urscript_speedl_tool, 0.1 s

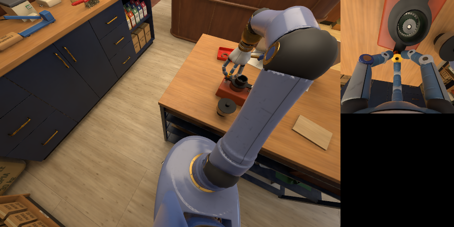R 321 489 502, 0 100 0, -65 0 -76, 19, tips 0 -18 146, 15 9 146, -15 9 146. Base. Head 8 62. Camera 628, 0 88 47, 100 0 0

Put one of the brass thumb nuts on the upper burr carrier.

speedl(in_tool([-0.002, 0.000, 0.014, 0.00, 0.00, 0.00]), a=5)
rq_move(248)
set_thumb([0.000, 0.000, 0.000])
set_index([0.000, 0.000, 0.000])
set_middle([0.000, 0.000, 0.000])
set_base([0.000, 0.000, 0.00])
set_head([0.00, 0.00])
